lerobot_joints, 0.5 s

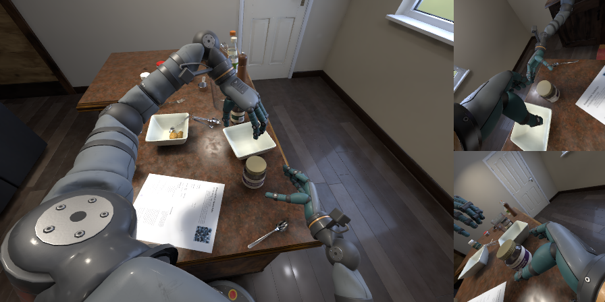R joints 8 14 -33 101 -125 27 -138, 432 94 1000, 0 97 -26, 100 0 0, 96, tips 15 -11 123, 21 103 125, 4 105 125, -12 105 122, -28 103 103. L joints 64 56 -41 81 108 -96 -60, 443 246 1121, -1 -6 -100, -9 99 -6, 82, tips 15 2 124, 21 -96 125, 4 -96 125, -12 -96 122, -27 -94 108. Torso joints 833. Camera 116 49 1470, 51 39 -76, 61 -80 0
{"right_j1.pos": 7.8, "right_j2.pos": 14.3, "right_j3.pos": -33.2, "right_j4.pos": 101.1, "right_j5.pos": -124.9, "right_j6.pos": 27.1, "right_j7.pos": -138.4, "right_grip.pos": 100, "right_thumb_x.pos": 15.0, "right_thumb_y.pos": -10.9, "right_thumb_z.pos": 123.1, "right_index_x.pos": 21.0, "right_index_y.pos": 102.8, "right_index_z.pos": 125.2, "right_middle_x.pos": 4.0, "right_middle_y.pos": 104.9, "right_middle_z.pos": 125.3, "right_ring_x.pos": -12.5, "right_ring_y.pos": 104.6, "right_ring_z.pos": 121.7, "right_little_x.pos": -28.2, "right_little_y.pos": 103.1, "right_little_z.pos": 102.9, "left_j1.pos": 64.2, "left_j2.pos": 56.4, "left_j3.pos": -41.4, "left_j4.pos": 81.3, "left_j5.pos": 108.3, "left_j6.pos": -95.9, "left_j7.pos": -59.7, "left_grip.pos": 86, "left_thumb_x.pos": 15.3, "left_thumb_y.pos": 1.9, "left_thumb_z.pos": 124.5, "left_index_x.pos": 21.0, "left_index_y.pos": -95.6, "left_index_z.pos": 125.4, "left_middle_x.pos": 4.1, "left_middle_y.pos": -95.5, "left_middle_z.pos": 124.9, "left_ring_x.pos": -12.4, "left_ring_y.pos": -96.4, "left_ring_z.pos": 121.5, "left_little_x.pos": -27.4, "left_little_y.pos": -93.6, "left_little_z.pos": 107.5, "t1.pos": 833.0}

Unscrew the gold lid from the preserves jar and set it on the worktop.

{"right_j1.pos": 7.9, "right_j2.pos": 14.3, "right_j3.pos": -33.2, "right_j4.pos": 101.1, "right_j5.pos": -124.9, "right_j6.pos": 27.1, "right_j7.pos": -138.5, "right_grip.pos": 100, "right_thumb_x.pos": 14.9, "right_thumb_y.pos": -11.0, "right_thumb_z.pos": 123.1, "right_index_x.pos": 21.1, "right_index_y.pos": 104.6, "right_index_z.pos": 125.3, "right_middle_x.pos": 3.9, "right_middle_y.pos": 105.3, "right_middle_z.pos": 125.3, "right_ring_x.pos": -12.5, "right_ring_y.pos": 104.6, "right_ring_z.pos": 121.7, "right_little_x.pos": -28.1, "right_little_y.pos": 103.3, "right_little_z.pos": 103.2, "left_j1.pos": 65.8, "left_j2.pos": 45.9, "left_j3.pos": -45.8, "left_j4.pos": 77.3, "left_j5.pos": 106.0, "left_j6.pos": -103.8, "left_j7.pos": -73.9, "left_grip.pos": 86, "left_thumb_x.pos": 15.4, "left_thumb_y.pos": 2.3, "left_thumb_z.pos": 124.4, "left_index_x.pos": 20.9, "left_index_y.pos": -95.6, "left_index_z.pos": 125.3, "left_middle_x.pos": 4.1, "left_middle_y.pos": -95.5, "left_middle_z.pos": 124.9, "left_ring_x.pos": -12.4, "left_ring_y.pos": -96.3, "left_ring_z.pos": 121.5, "left_little_x.pos": -28.2, "left_little_y.pos": -96.9, "left_little_z.pos": 105.8, "t1.pos": 833.0}
